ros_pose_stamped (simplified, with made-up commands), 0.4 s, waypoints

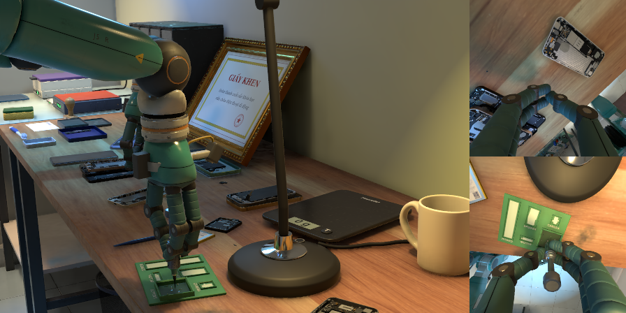R 447 -496 68, 0 0 -100, 18 -98 0, 4, tips 0 -11 144, 12 11 146, -12 11 146. L 557 18 49, -28 -13 -95, -70 -65 30, 0, tips 0 5 145, 12 -3 147, -12 -5 146. Base. Camera 172 -1256 391, 43 87 -25, 90 -45 -2
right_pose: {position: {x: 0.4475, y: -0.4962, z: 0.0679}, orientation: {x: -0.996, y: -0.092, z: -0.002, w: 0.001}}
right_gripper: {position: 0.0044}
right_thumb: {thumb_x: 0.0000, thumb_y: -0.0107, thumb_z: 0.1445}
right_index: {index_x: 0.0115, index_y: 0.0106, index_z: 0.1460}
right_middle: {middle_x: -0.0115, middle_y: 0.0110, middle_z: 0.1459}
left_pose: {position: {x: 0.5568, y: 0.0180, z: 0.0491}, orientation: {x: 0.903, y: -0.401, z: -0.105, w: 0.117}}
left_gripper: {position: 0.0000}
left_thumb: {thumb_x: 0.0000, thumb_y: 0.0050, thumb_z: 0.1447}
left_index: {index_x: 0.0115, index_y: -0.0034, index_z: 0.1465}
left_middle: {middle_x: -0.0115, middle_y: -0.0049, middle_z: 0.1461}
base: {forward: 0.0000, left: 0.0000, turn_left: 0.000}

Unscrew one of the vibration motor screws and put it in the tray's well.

right_pose: {position: {x: 0.4279, y: -0.4998, z: 0.0891}, orientation: {x: -0.996, y: -0.092, z: -0.003, w: 0.001}}
right_gripper: {position: 0.0000}
right_thumb: {thumb_x: 0.0000, thumb_y: 0.0090, thumb_z: 0.1339}
right_index: {index_x: 0.0115, index_y: -0.0061, index_z: 0.1382}
right_middle: {middle_x: -0.0115, middle_y: -0.0062, middle_z: 0.1377}
left_pose: {position: {x: 0.5568, y: 0.0179, z: 0.0489}, orientation: {x: 0.903, y: -0.401, z: -0.105, w: 0.117}}
left_thumb: {thumb_x: 0.0000, thumb_y: 0.0028, thumb_z: 0.1442}
left_index: {index_x: 0.0115, index_y: -0.0013, index_z: 0.1459}
left_middle: {middle_x: -0.0115, middle_y: -0.0038, middle_z: 0.1455}
base: {forward: 0.0002, left: 0.0000, turn_left: 0.000}
